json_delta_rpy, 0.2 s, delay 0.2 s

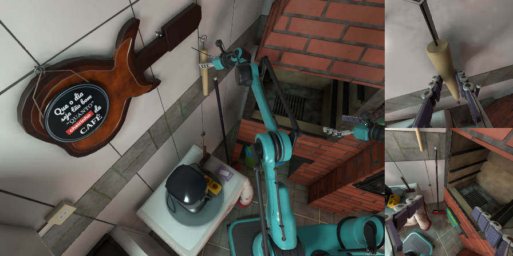R 504 -225 1405, 69 36 -63, 40 -91 -8, 116. L 909 311 1493, 61 52 -60, 65 -76 0, 31. Camera 57 427 2293, 51 0 -86, -12 -99 -7

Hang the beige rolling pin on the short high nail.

{"left": {"position": {"x": 0.1, "y": 0.0, "z": -2.3}, "grip": 0.00}}
